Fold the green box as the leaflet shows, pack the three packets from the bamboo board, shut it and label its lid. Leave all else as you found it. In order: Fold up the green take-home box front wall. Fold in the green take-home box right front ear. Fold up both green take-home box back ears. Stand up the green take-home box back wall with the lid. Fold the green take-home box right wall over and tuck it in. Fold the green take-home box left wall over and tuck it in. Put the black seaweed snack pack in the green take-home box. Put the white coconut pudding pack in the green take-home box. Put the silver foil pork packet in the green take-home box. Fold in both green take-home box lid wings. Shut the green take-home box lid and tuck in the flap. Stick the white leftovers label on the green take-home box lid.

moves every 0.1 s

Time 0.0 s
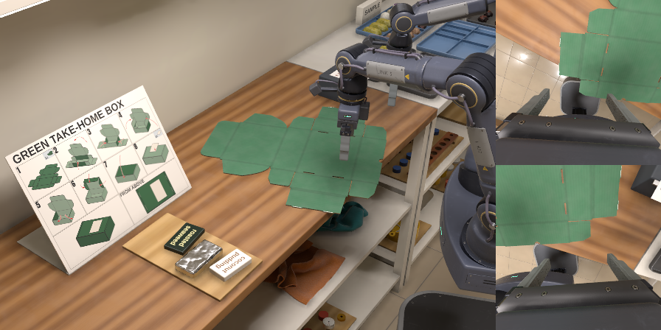C534 R602737679500600500525500597110e677656670 L558731603500600500525500597110e609657545

R501499499 L501499499
B502501494
B506504480
B511508461
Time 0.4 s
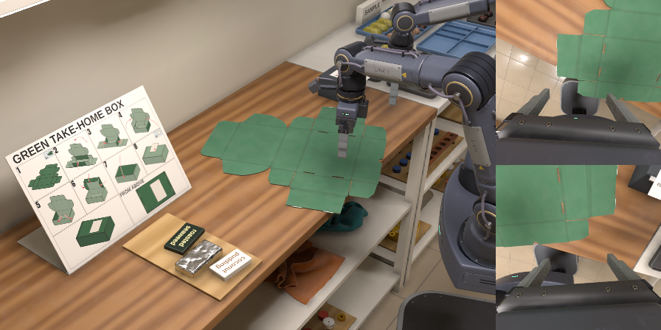C534 R604737681500600500528500596110e677656669 L557731606500600500529500596110e607657546

B516512447
L500500499 B518513438
B518512440
B514510450
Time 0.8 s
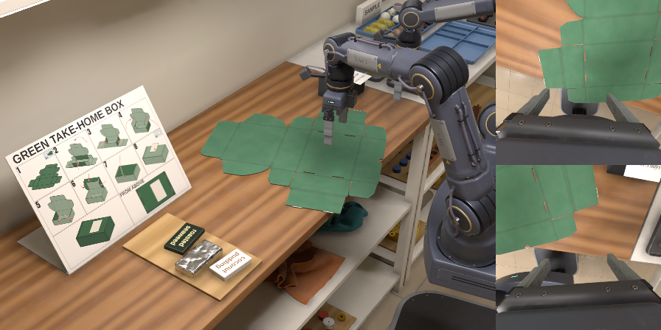C534 R611737687500600500544500590110e682656664 L553731622500600500544500590110e593657554

B510507467
hold
hold
R501500500
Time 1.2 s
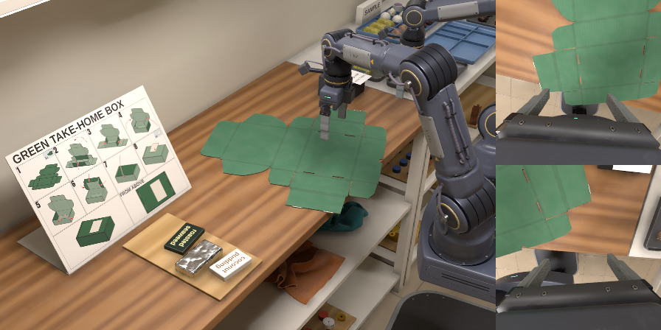C534 R613737689500600500547500588110e684656662 L552731625500600500548500588110e588657557

hold
hold
hold
hold
R498505492500489500487 L498506502500499500500
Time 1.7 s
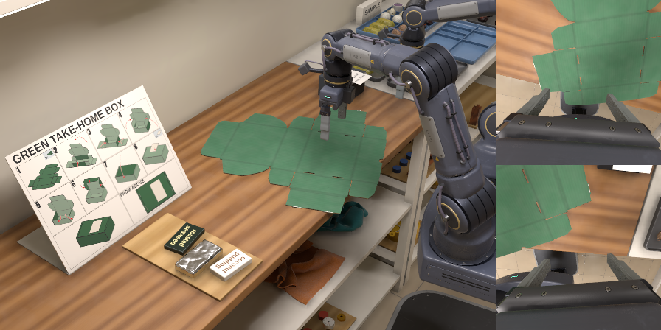C534 R613737689500600500547500588110e683656662 L552731625500600500548500588110e588657557

R495510484500477500475 L495513505500497500500
R494513479500471500500 L492519508500496500500
R494513480500471500462 L491522510500495500500
R494513480500472500500 L490526512500495500500
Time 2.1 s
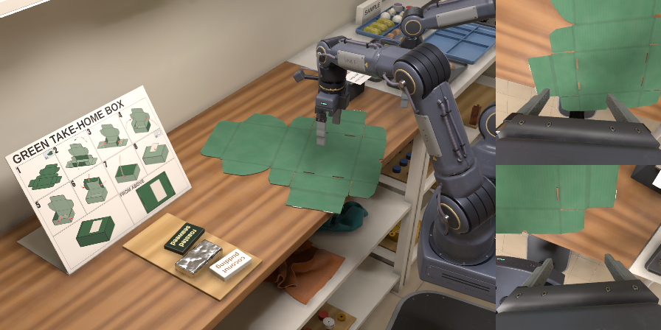C534 R611742682500600500513500599093e682656663 L549738629500600500543500590110e585659562

R494513480500472500466 L488528513500495500500
R494513480500472501500 L488529513501494501500
R495513480500471500483 L488529513501494501500
R495513480500472500500 L488528512500494500500
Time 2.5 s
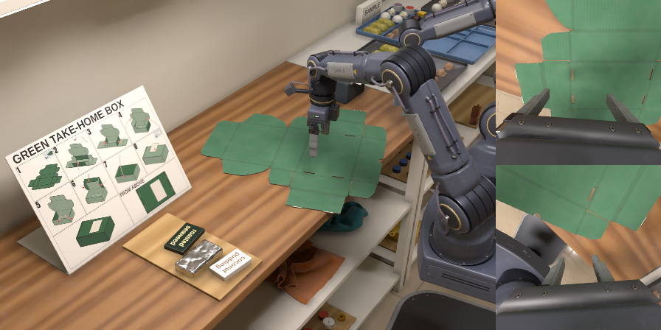C534 R608748674500600500472500596047e678656665 L544750634500600500535500594110e580664570

R494513480500472500487 L489528512500495500500
R494513480500472500500 L491526510501495501500
R494512480500471500487 L493524508501496501500
R494513480500471500500 L495522505
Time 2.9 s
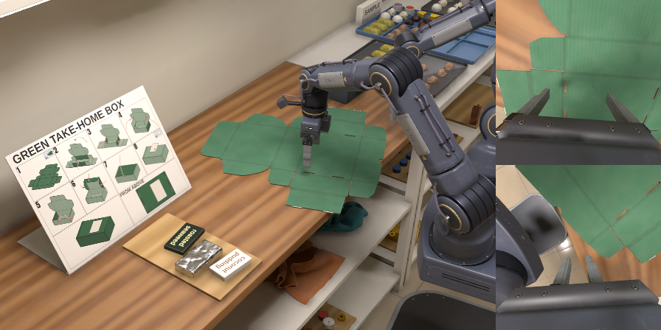C534 R605752667500600500441500581027e673656666 L541760639500600500529500596110e576669578

R494514480500471500488 L497520503500499500500
R494514480499472501500 L499517501
R494516481499473500491 L500514500
R493520483500475500500 L501512499
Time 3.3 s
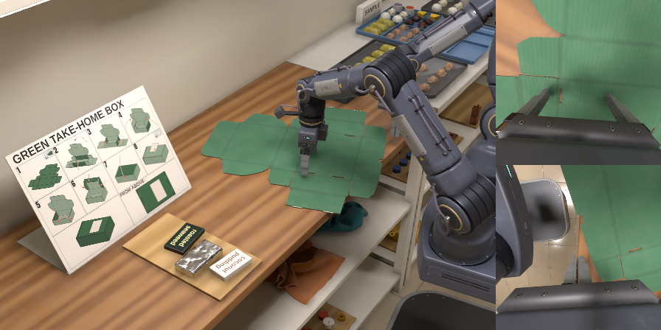C534 R602759659500600500411500546000e666656669 L539769640500600500528500596110e574672581

R493523486500479500500 L501510499
R494522492500487501500 L501510499
R495519498 L501512499
R497511500 L501513499
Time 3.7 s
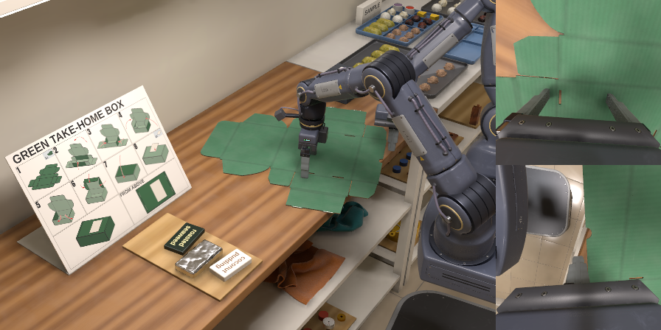C534 R600767655500600500404500527000e656658671 L539770640499600500528500596109e574672582

R499504500
hold
hold
hold
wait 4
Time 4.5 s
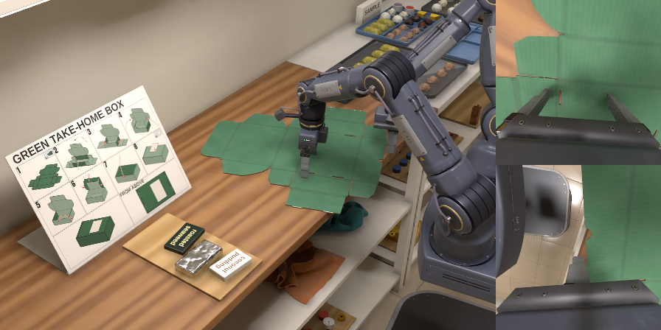C534 R600769655500600500404500528000e655659671 L539770640499600500528500596109e573672582

R498500501
R497502501 L501512499
R496503501
R495502501
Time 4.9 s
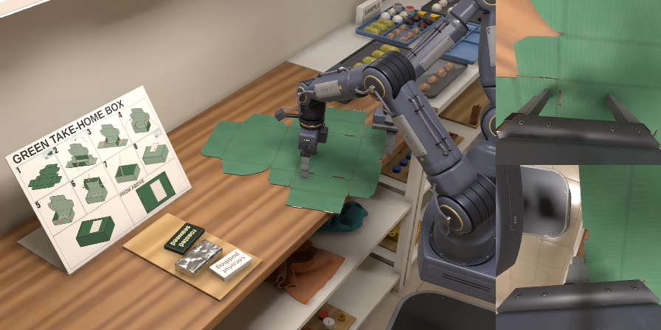C534 R599770655500600500404500528000e654659672 L539770640500600500528500596109e574672582

R493500502
R491499502
R492497502500500500500
R493494501
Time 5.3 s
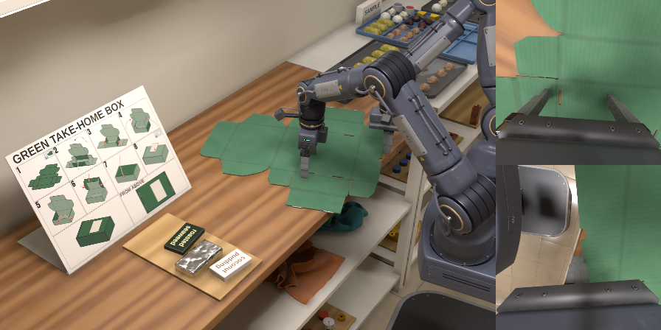C534 R597770656502600500404502528000e652660672 L539770640499600500527500596110e573672582

R494490500 L502512499
R493487500
R492484500
R489481500
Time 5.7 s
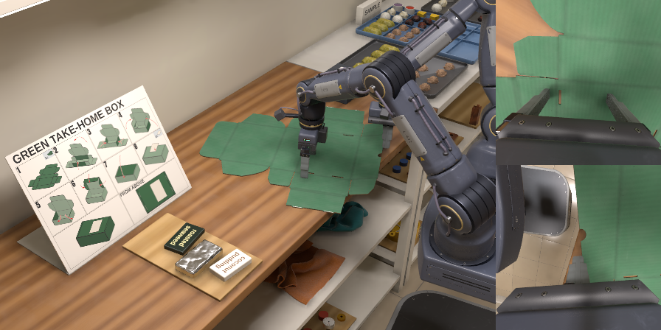C534 R596766657502600500404502528000e654659672 L539770640499600500527500596110e574672582

R486479501
R482478502
R478480503
R474482504
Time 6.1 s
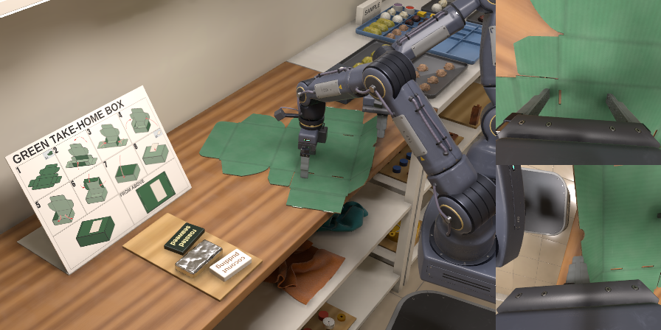C534 R591757658502600500404502528000e655658671 L539770640499600500527500596110e573672582

R470486506
R468492506
R468502506
R470511506
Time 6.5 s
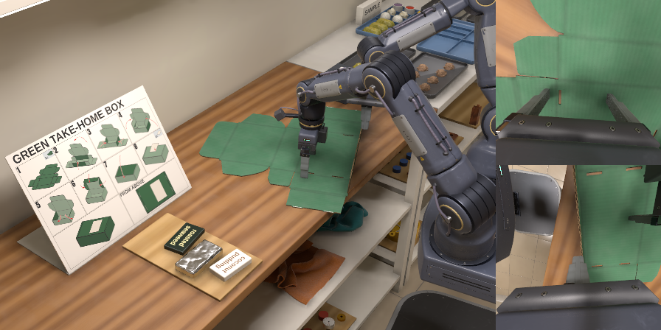C534 R579753662500600501404500527000e649660672 L539770640499600500527500596110e573672582

R473518505
R476524505
R477522506
R481521505
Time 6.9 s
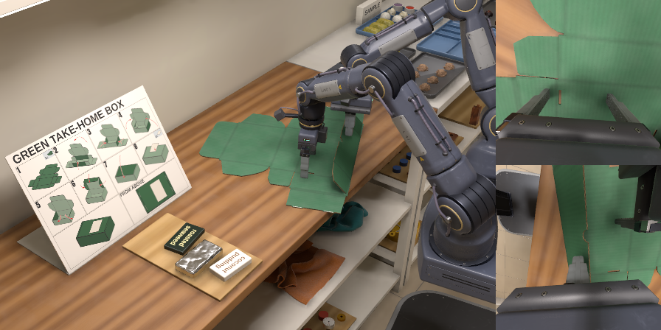C534 R569760664500600500404500527000e638665674 L539770640499600500527500596110e574672582

R488519504
R491518503
R493518502
R495517502
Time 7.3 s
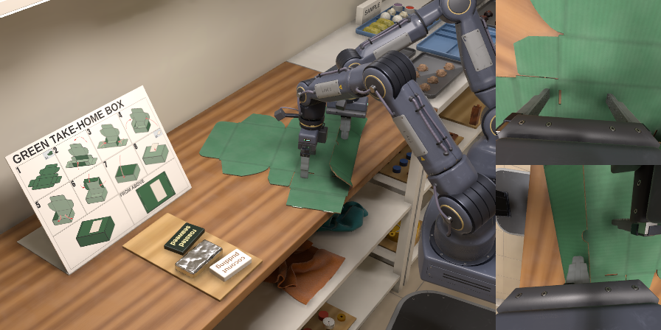C534 R567763664500600500404500527000e634667675 L539770640499600500527500596110e573672582

R496516502
hold
hold
hold
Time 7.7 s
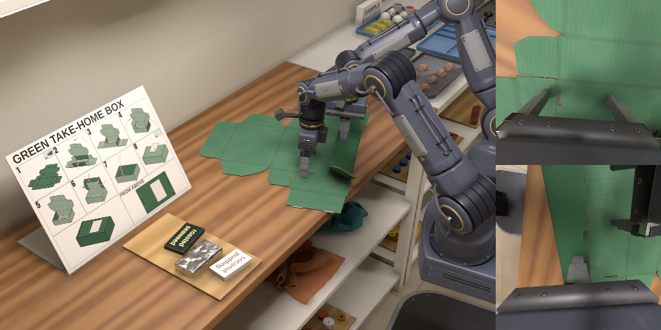C534 R566764664500600500404500527000e633667675 L539770640499600500527500596110e574672582

hold
hold
hold
hold
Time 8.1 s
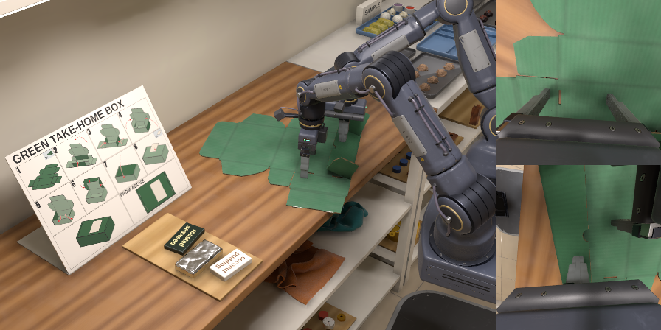C534 R566765665500600500404500527000e633668675 L539770640499600500527500596110e574672582

R502496500500501500500
R505486500500504500500
R513479498500509500500
R522477495500514500500
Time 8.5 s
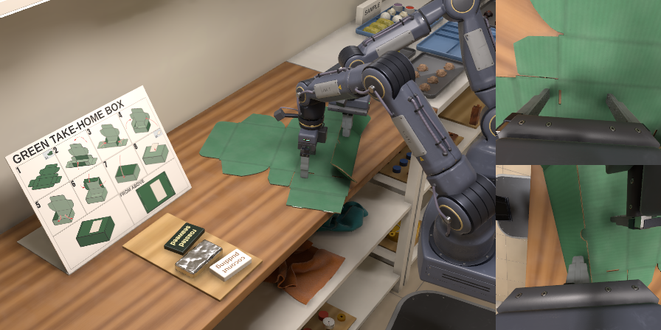C534 R569759664500600500406500535000e637666674 L539770640499600500527500596110e574672582

R533482492500518500500
R538489494500519500500
R537499509500520499500
R531506528500520499500
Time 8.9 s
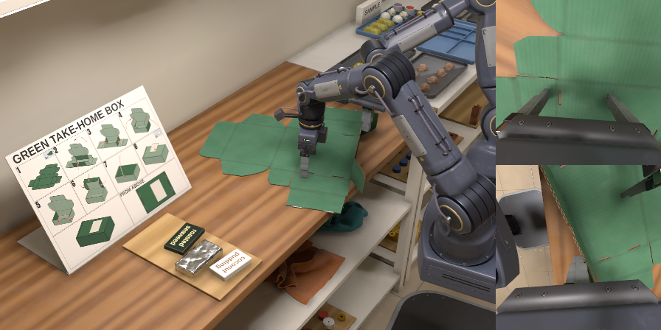C534 R584756665500600500419500559000e650660672 L539770640499600500527500596110e574672582

R527509542500520499500
R521507545500519500500
R513505544500519500500
R502503538501519500500
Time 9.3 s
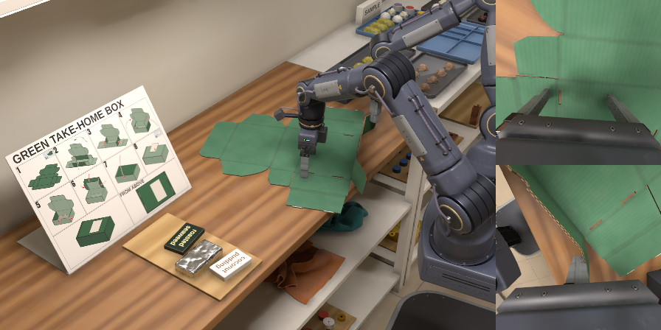C534 R591759681500600499436500577000e657659673 L539770640499600500527500596110e574672582

R487501530501520500500
R474500520501520500500
R465500507500519500500
R463500496500519500500
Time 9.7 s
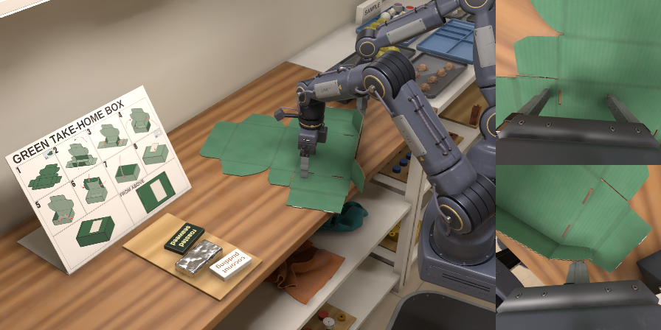C534 R580759690500600500463500593000e649662676 L539770640499600500527500596110e574672582

R466500485500519500500
R471500476501519500500
R479499469501519501500
R487500465500519501500
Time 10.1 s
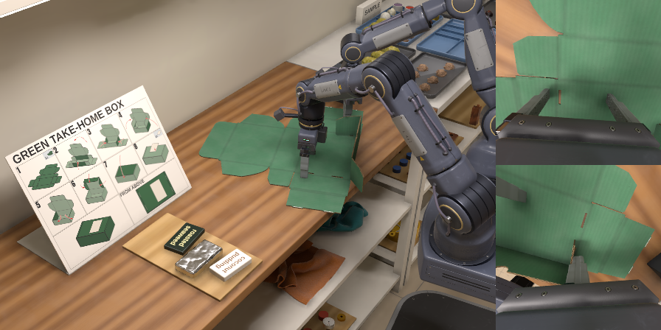C534 R570759681500600500490500599000e639664673 L539770640499600500527500596110e573672582

R498500465500520501500
R507500469500520500500
R512499476500519500500
R512500483499516500500
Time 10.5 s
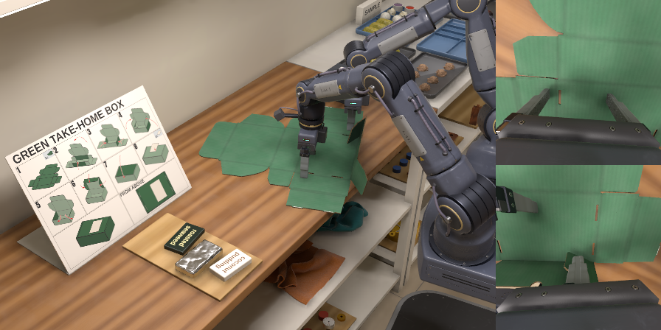C534 R572759669500600500517500599000e639661668 L539770640499600500527500596110e574672582

R510500489500512500500
R506500496500507500500 L503511498
R495499508500503500500 L503509498
R486500521 L503505498500501499480
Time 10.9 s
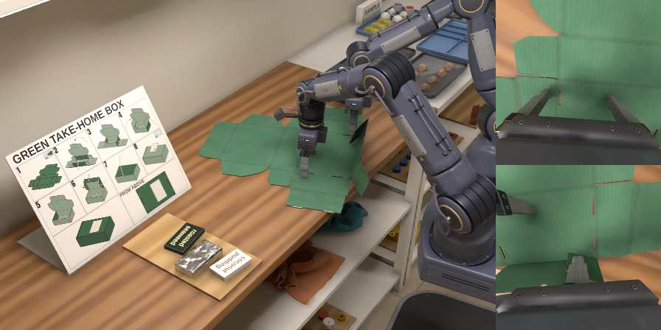C534 R573759669500600500526500597000e640661667 L539770640499600500527500596110e574672582

R487500534 L503501498
R495500540 L502495497500501499460
R504500545 L498487492500501500460
R505502543 L491481486500501500460
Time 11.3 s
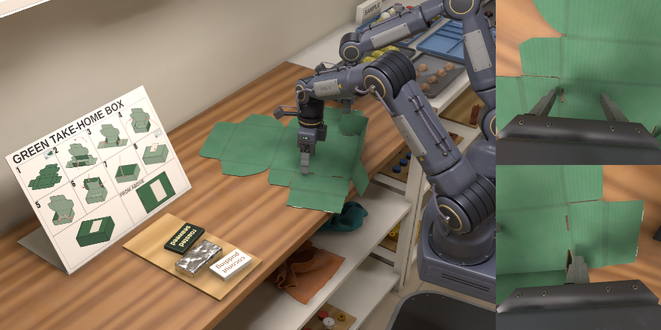C534 R571760687500600500526500597000e638664672 L538767638500600500527500596077e574671580

R489504541 L481486474500500500460
R468507535 L472496465500499500460
R456509532 L467501459500499500460
R455509530 L468502460500500500460
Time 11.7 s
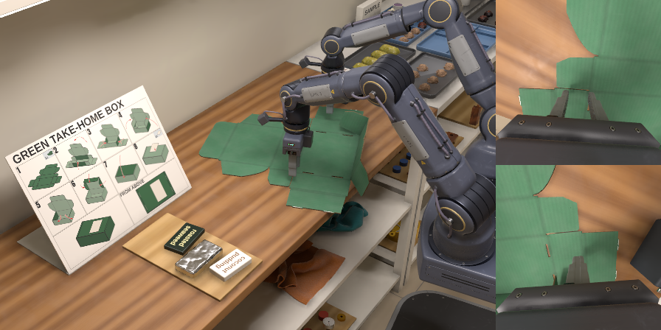C534 R558763702501600500526500597000e628672677 L526765624500600500527500596030e571670572

R457509530 L470502461500500500463
R459510528 L472503464
R471514516 L481509478
R483516503 L492514493
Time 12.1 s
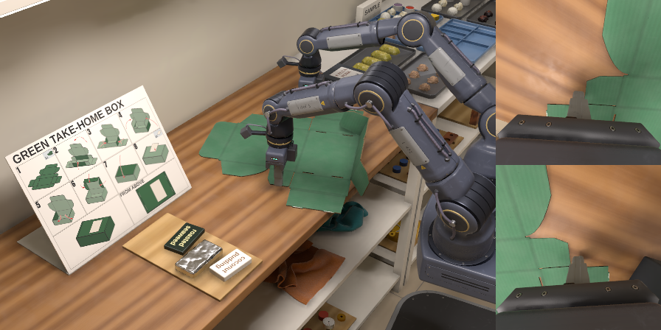C534 R544768711501600500526500597000e614686681 L516768613500600500527500596000e567671565

R494511498 L499511501
hold
hold
R501499499
L501500500
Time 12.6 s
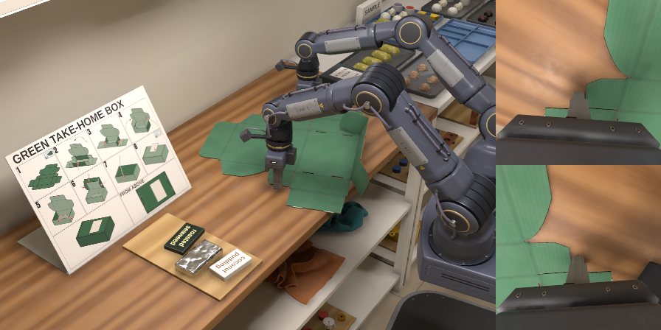C534 R543770710500600500526500597000e612688681 L516770613500600500527500596000e566672567

hold
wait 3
R502500499 L502499500
hold
hold
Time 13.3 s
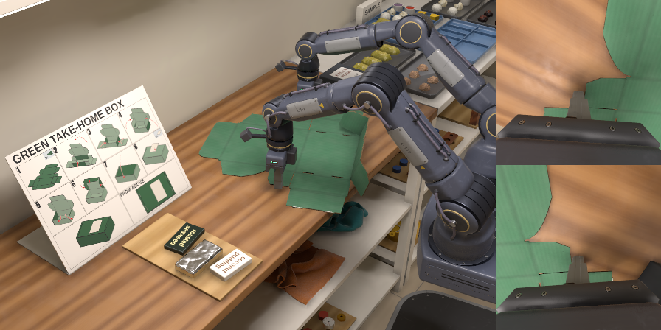C534 R543770710500600500526500597000e612688681 L517770614500600500527500596000e566672567

hold
R500501497 L502501500500499500500
R500502495 L503502502
R500501493 L504502504
R500499494 L503500505
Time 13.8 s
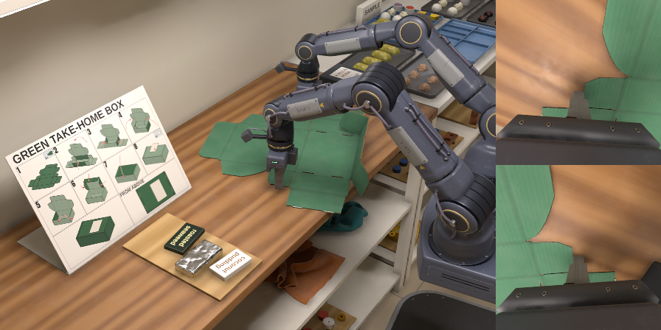C534 R543771709500600500526500597000e612688681 L517771615500600500526500597000e566672567

R500496495 L502496504
R499492494 L502492504
R499486493 L502486505
R498482491 L503481507
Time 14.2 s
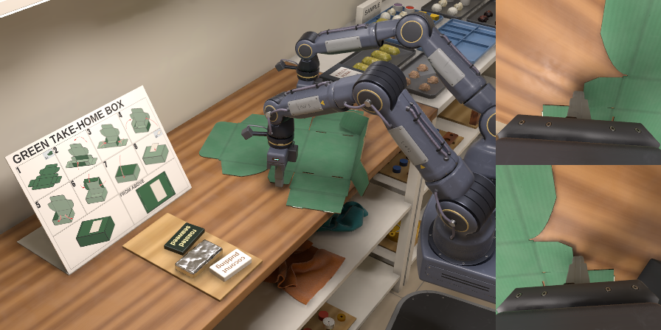C534 R543768708500600501526499596000e613686680 L517768615500600499526501597000e567672567

R497478487 L504477511
R496476483498499501500 L505475516502500500500
R494476477495499501500 L507476522505500499500
R493480472491500502500 L508480527509501498500
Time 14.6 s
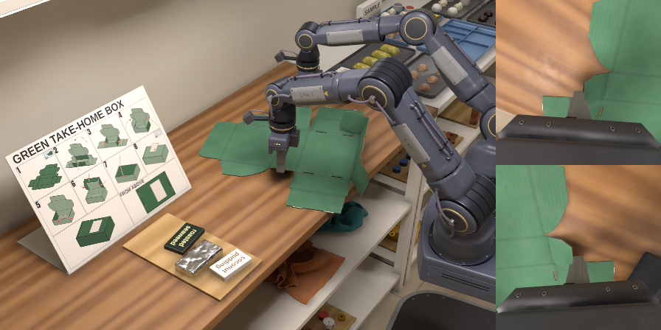C534 R542758704500600500526500597000e614683678 L519758619500600500525500597000e570670567

R492488467488500503500 L509488532512501497500
R491497465488500503500 L510496533512500497500
R491506464489500503500 L510505534511500497500
R491514465490500502500 L510514534509500497500
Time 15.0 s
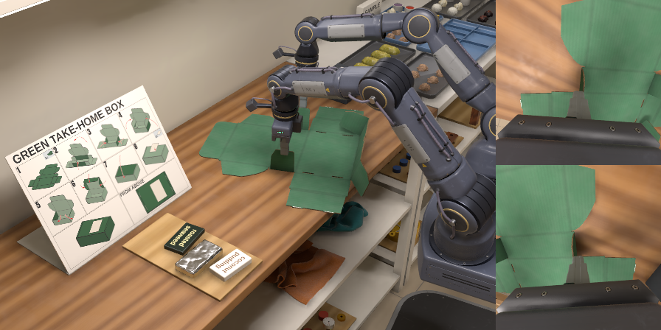C534 R538753691495599485526516595000e614682677 L522753632504599516525483595000e569670567

R492523469492499501500 L509523530507500497500
R494519473493500502500 L508521526507500499500
R497518478498500502500 L507519519503500500500
R498521483502500500500 L505521515498500501500
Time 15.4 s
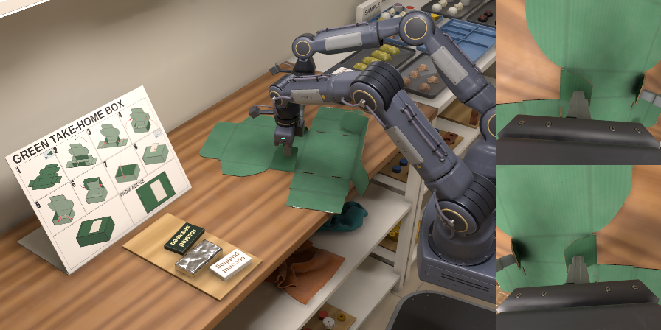C534 R535762680494597476525524594000e613684677 L525763643506597524525475594000e566674572

R498520490505500499500 L503520510495500502500
R500515495506500498500 L502514505495500502500
R502494502 L500495497
R503475508501500500500 L498475490
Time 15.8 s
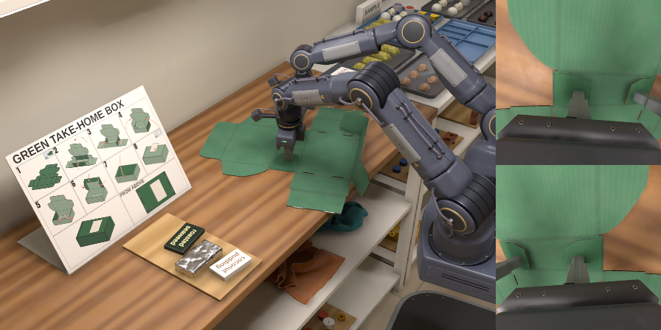C534 R535767678496598483526518595000e610684674 L526767645505598518525482595000e566676578

R506464520503500500500 L495464479496500501500
R508464528508500498520 L493464470492500502536
R511468530510500497500 L489469468490500503500
R514472521510500497540 L486474472490500502540
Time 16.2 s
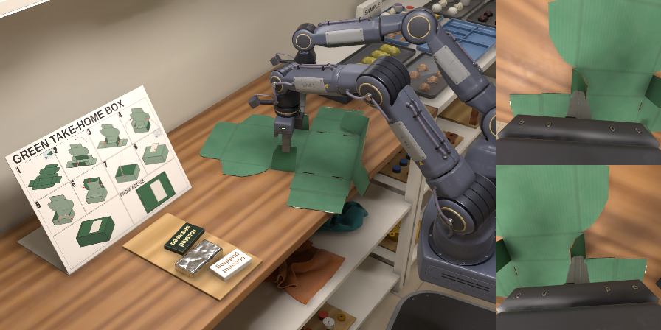C534 R537754688498600491526509596000e614681673 L522754635502600509526490596006e570671573

R520481491508500498540 L485483487491500502540
R525489460506500499540 L486490502494500501530
R526502449503500499540 L492498507497500501500
R523511458501500499540 L497502503
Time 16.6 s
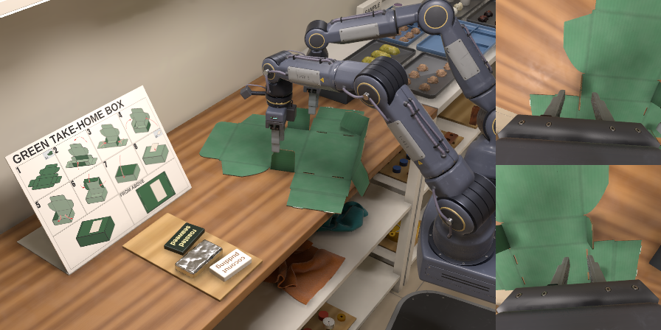C534 R546749678500600500526500597040e622670667 L517749633500600500526500597050e569673577

R515511476500500500540 L500503500
R506504491500500500530
hold
hold
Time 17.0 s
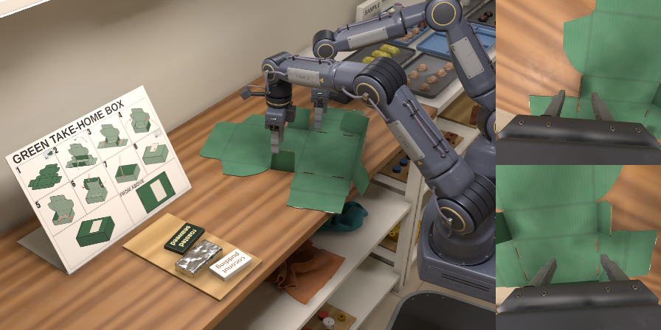C534 R550752671500600500526500597085e624668665 L517750633500600500526500597050e569674577

hold
hold
R509513490500500500515 L501504499500501500500
R516527481 L502509499500501500490
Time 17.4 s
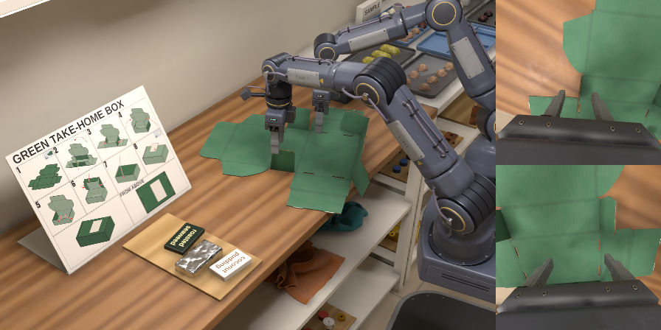C534 R551754670500600500526500596099e624668665 L517750633500600500526500597050e569674577

R515534482 L502515499
R509533490 L501517500500500500478
R504528496 L501517501
R502520499 L501513502500500500487
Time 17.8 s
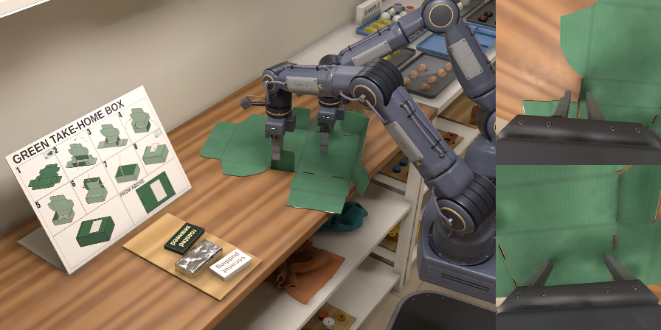C534 R555768665500600500526500597100e622669664 L517758634500600500526500596021e568675578

R501514500 L502508502
R501511500 L501504502500500500496
R501510500 L501502502
R501511500
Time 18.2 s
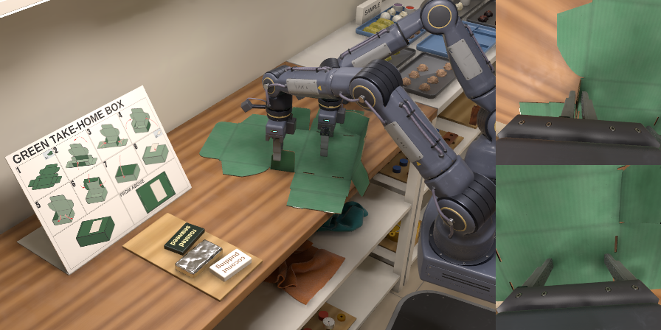C534 R555770665500600500526500597100e621670665 L517760634500600500526500596012e567676579

L500500501
hold
L501499500500500500488
L501499500
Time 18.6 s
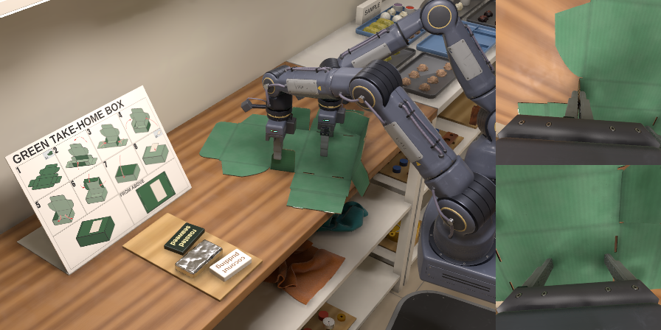C534 R555770665500600500526500597100e621670665 L517760635500600500527500596003e567677580

hold
hold
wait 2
L503496497500500502505
L507494497500500504500
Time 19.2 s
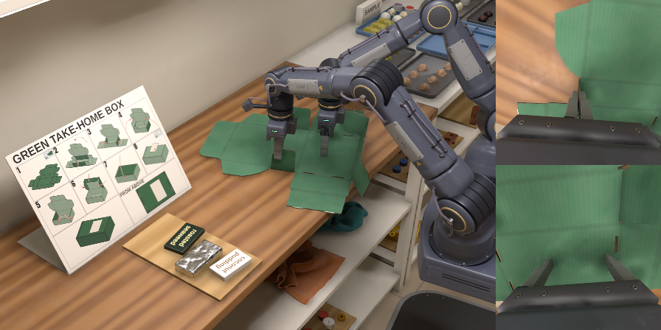C534 R555770665500600500526500597100e621670665 L518760635498600502526499596002e567676579

L513490496500500506500
L518488495500500506500
L522488494501500507500
L525491493502501509500
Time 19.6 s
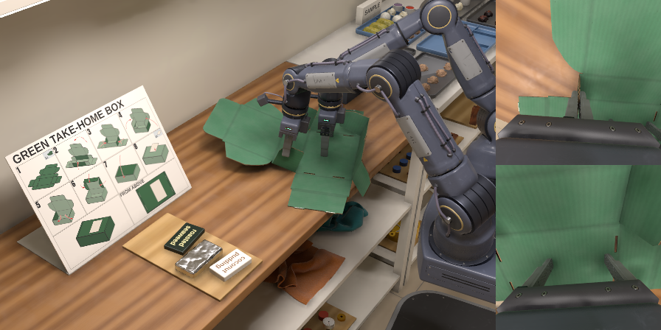C534 R555770665500600500525500597100e621670665 L523757634488599503526500597003e575668575

L527494492502501509500
L529497492502501509500
L529502493501501509500
L528506493501500509500
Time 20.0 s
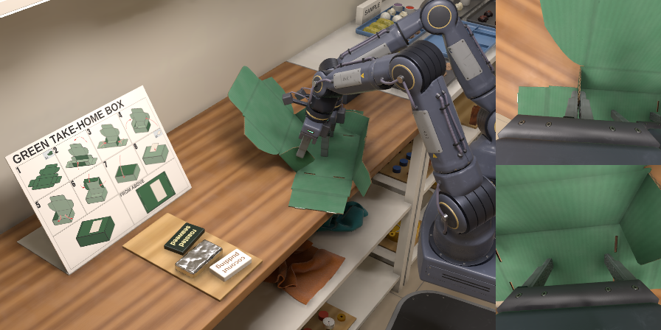C534 R555770665500600500525500597100e621670665 L532755631473596508526499597003e585661569

L527511493501500508500
L525514494501500506500
L521516494
L516516495
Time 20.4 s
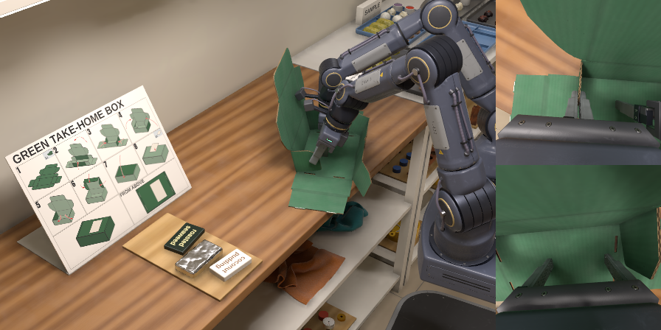C534 R555770665500600500525500597100e621670665 L541760628462592510526500597003e593657569

L512515496
L509514497
L506510498
hold
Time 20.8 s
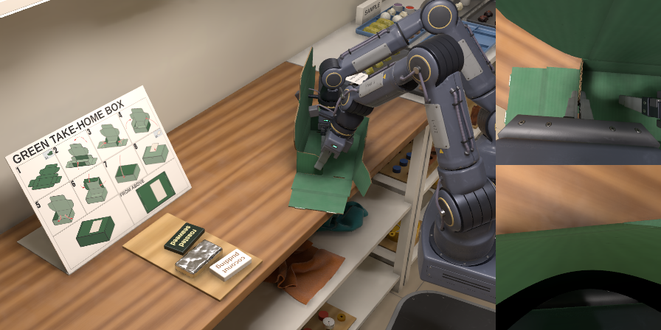C534 R555770665500600500525500597100e621670665 L544763628463592510526500597003e594658570

L501504499
hold
R500510501500502500480 L500503499500500500490
R500502501 L501502499500500501500
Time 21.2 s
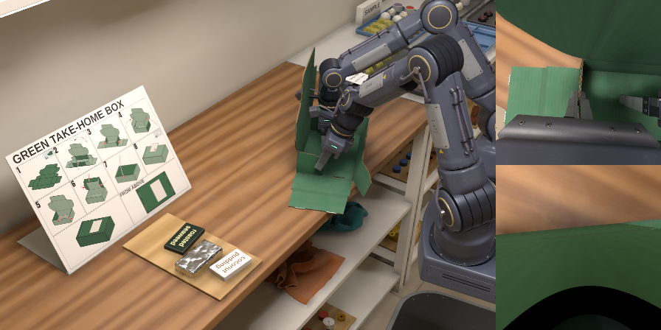C534 R555770665500600500525500597100e621670665 L544764628463592510526500596002e594658570

R501491501500502500464 L502500499501500502500
R502476502 L502500499501500502500
R504462503500501500460 L501499499500500501500
R507453509500501500463 L499497499499501497500
